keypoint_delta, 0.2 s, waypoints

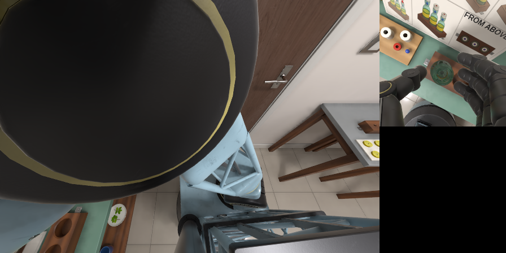R -490 488 -226, -40 90 -16, -43 -2 90, 55, tips 0 -41 176, 30 33 178, 0 38 178, -30 33 178. Base. Head -5 58. Camera 672, 0 85 53, 100 0 0

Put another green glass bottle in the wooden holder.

R500500500497500506503500494t500503500i500500500m500497500r500500500
